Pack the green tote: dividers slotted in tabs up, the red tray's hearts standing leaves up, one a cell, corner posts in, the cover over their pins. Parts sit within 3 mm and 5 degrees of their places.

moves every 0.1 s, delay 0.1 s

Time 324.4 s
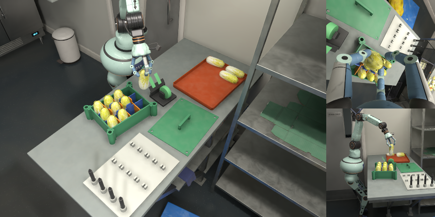C548 R476710496516588455437474427042t500466647i517510643m471517647e454630606

R468523479496504498500
R477529485497503499500
R487529492
R494525497
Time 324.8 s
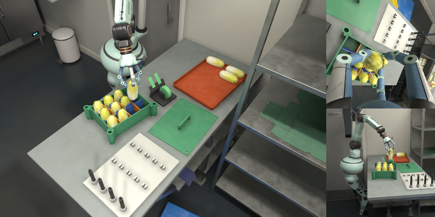C548 R463718487516585450433473431042t500466647i517510643m471517647e452632598

R498518500500501500500
R500509500
hold
hold
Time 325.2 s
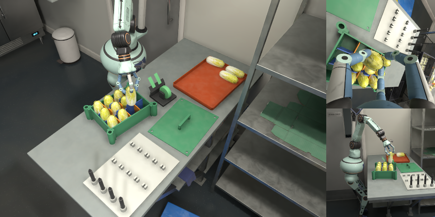C548 R461727485515585449431472433042t500466647i517510643m471517647e452634594

hold
hold
hold
R500501500498500500500
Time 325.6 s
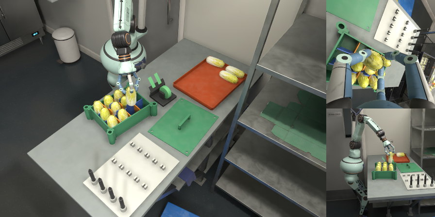C548 R461728485515585449431472433042t500466647i517510643m471517647e452634594

R500503501497500500500
R501505501495500499500
R500508501494500498500
R499514501495500499500
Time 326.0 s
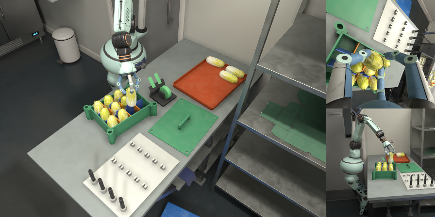C548 R461729485516582445431470434042t500466647i517510643m471517647e452634595

R499520501
R499526500499500500500
R499528500
R500529500
